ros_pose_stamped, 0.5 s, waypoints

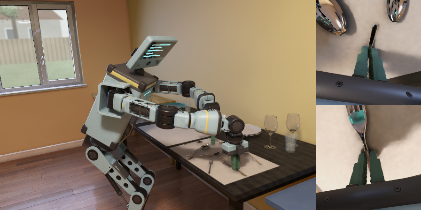R 673 -358 19, 2 0 -100, 84 55 2, 8. L 566 -28 16, 0 0 -100, -9 100 0, 5. Base. Camera 590 -1495 566, -23 95 -21, 97 22 -7
right_pose: {position: {x: 0.6728, y: -0.3576, z: 0.0185}, orientation: {x: 0.475, y: 0.880, z: 0.005, w: 0.008}}
right_gripper: {position: 0.0077}
left_pose: {position: {x: 0.5656, y: -0.0281, z: 0.0164}, orientation: {x: -0.046, y: 0.999, z: 0.000, w: 0.001}}
left_gripper: {position: 0.0054}
base: {forward: 0.0000, left: 0.0000, turn_left: 0.000}

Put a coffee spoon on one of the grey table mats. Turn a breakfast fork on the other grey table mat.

right_pose: {position: {x: 0.6534, y: -0.3375, z: 0.0553}, orientation: {x: 0.527, y: 0.850, z: 0.008, w: 0.002}}
right_gripper: {position: 0.0000}
left_pose: {position: {x: 0.5646, y: -0.0258, z: 0.0373}, orientation: {x: -0.046, y: 0.999, z: 0.000, w: 0.001}}
left_gripper: {position: 0.0000}
